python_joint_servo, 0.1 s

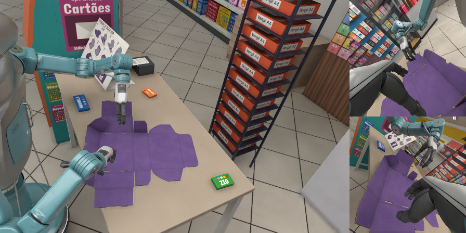R joints 44 39 -23 117 74 -78 -20, 489 -148 87, 7 16 -98, 42 89 17, 44, tips 15 17 125, 21 76 125, 4 76 125. L joints 78 25 -43 90 87 -89 -32, 539 73 165, 0 -6 -100, -7 100 -6, 96, tips 15 12 123, 21 -104 125, 4 -105 125. Torso joints 201. Base. Camera 567 -792 897, 19 74 -64, 98 -13 13
right.servo_j([0.768, 0.683, -0.404, 2.042, 1.288, -1.370, -0.351])
right.gripper.move(0.044)
right.move_thumb(0.015, 0.017, 0.125)
right.move_index(0.021, 0.076, 0.125)
right.move_middle(0.004, 0.076, 0.125)
left.servo_j([1.355, 0.440, -0.758, 1.576, 1.513, -1.550, -0.552])
left.gripper.move(0.096)
left.move_thumb(0.015, 0.012, 0.123)
left.move_index(0.021, -0.104, 0.125)
left.move_middle(0.004, -0.105, 0.125)
torso.move(0.201)
base.move(0.000, 0.000, 0.000)

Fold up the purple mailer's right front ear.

right.gripper.move(0.045)
right.move_thumb(0.015, 0.016, 0.125)
right.move_index(0.021, 0.079, 0.126)
right.move_middle(0.004, 0.074, 0.125)
left.move_index(0.021, -0.106, 0.124)
left.move_middle(0.004, -0.106, 0.125)
